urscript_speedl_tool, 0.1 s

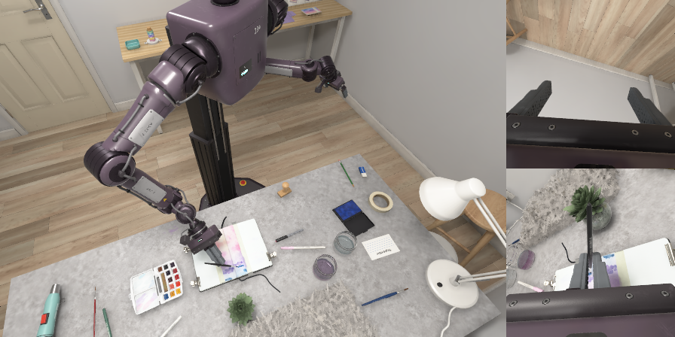R -128 922 300, 56 55 -62, -82 50 -28, 6. L 410 797 1117, 47 82 32, -61 4 79, 110. Base. Camera 1776, -1 79 61, 100 1 0

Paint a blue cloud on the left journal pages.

speedl(in_tool([0.017, -0.022, -0.012, 0.00, 0.00, 0.00]), a=5) # right
rq_move(255) # right
speedl(in_tool([0.001, 0.002, -0.002, 0.00, 0.00, 0.00]), a=5) # left
rq_move(0) # left
set_base([0.000, 0.000, 0.00])
